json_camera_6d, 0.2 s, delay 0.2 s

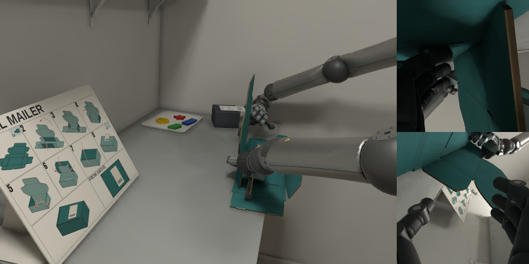R 194 -23 1307, -37 44 -82, 58 -58 -57, 76, tips 0 -48 145, 23 46 147, 0 46 146, -23 46 146. L 143 107 1050, -8 17 98, -96 -29 -3, 35, tips 0 29 145, 23 -22 143, 0 -23 146, -23 -24 146. Base. Camera 1325, 7 -94 -33
{"right": {"position": [0.194, -0.023, 1.307], "rotation": [0.726, 0.686, 0.042, 0.582, -0.582, -0.568], "gripper": 0.076, "thumb": [0.000, -0.048, 0.145], "index": [0.023, 0.046, 0.147], "middle": [0.000, 0.046, 0.146], "ring": [-0.023, 0.046, 0.146]}, "left": {"position": [0.143, 0.107, 1.050], "rotation": [-0.279, 0.942, -0.185, -0.957, -0.288, -0.025], "gripper": 0.035, "thumb": [0.000, 0.029, 0.145], "index": [0.023, -0.022, 0.143], "middle": [0.000, -0.023, 0.146], "ring": [-0.023, -0.024, 0.146]}, "base": [0.000, 0.000, 0.000]}

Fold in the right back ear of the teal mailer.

{"right": {"position": [0.192, -0.022, 1.308], "rotation": [0.728, 0.684, 0.041, 0.580, -0.583, -0.568], "gripper": 0.077, "thumb": [0.000, -0.049, 0.145], "index": [0.023, 0.046, 0.147], "middle": [0.000, 0.046, 0.146], "ring": [-0.023, 0.046, 0.146]}, "left": {"position": [0.139, 0.128, 1.054], "rotation": [-0.277, 0.939, -0.203, -0.957, -0.289, -0.031], "gripper": 0.035, "thumb": [0.000, 0.027, 0.144], "index": [0.023, -0.025, 0.146], "middle": [0.000, -0.025, 0.146], "ring": [-0.023, -0.025, 0.146]}, "base": [0.000, 0.000, 0.000]}
